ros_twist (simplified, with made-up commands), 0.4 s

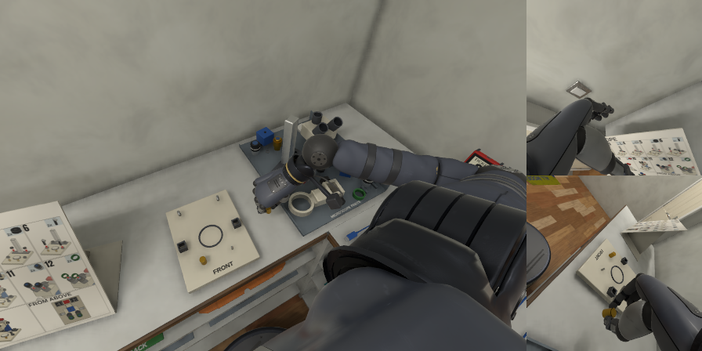R 358 -278 100, 23 -8 -97, 24 97 -2, 3, tips 15 34 124, 16 59 125, 6 45 62, -10 42 56, -22 42 51. L 550 200 443, 0 0 -100, -100 0 0, 96, tips 15 12 123, 21 -106 124, 4 -106 125, -13 -107 122, -28 -104 102. Base. Head -40 50. Camera 109 -50 644, 49 -41 -77, -64 -76 0

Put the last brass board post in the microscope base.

right_twist: {linear: {x: -0.001, y: 0.225, z: -0.006}, angular: {x: -0.01, y: 0.02, z: 0.33}}
right_gripper: {position: 0.000}
right_thumb: {thumb_x: 0.000, thumb_y: 0.000, thumb_z: 0.000}
right_index: {index_x: 0.000, index_y: 0.000, index_z: 0.000}
right_middle: {middle_x: 0.000, middle_y: 0.000, middle_z: 0.000}
right_ring: {ring_x: 0.000, ring_y: 0.000, ring_z: 0.000}
right_little: {little_x: 0.000, little_y: 0.000, little_z: 0.000}
left_twist: {linear: {x: 0.000, y: 0.000, z: 0.000}, angular: {x: 0.00, y: 0.00, z: 0.00}}
left_gripper: {position: 0.096}
left_thumb: {thumb_x: 0.000, thumb_y: 0.000, thumb_z: 0.000}
left_index: {index_x: 0.000, index_y: 0.000, index_z: 0.000}
left_middle: {middle_x: 0.000, middle_y: 0.000, middle_z: 0.000}
left_ring: {ring_x: 0.000, ring_y: 0.000, ring_z: 0.000}
left_little: {little_x: 0.000, little_y: 0.000, little_z: 0.000}
cmd_vel: {linear: {x: 0.000, y: 0.000}, angular: {z: 0.000}}
head: {pan: 0.00, tilt: 0.00}
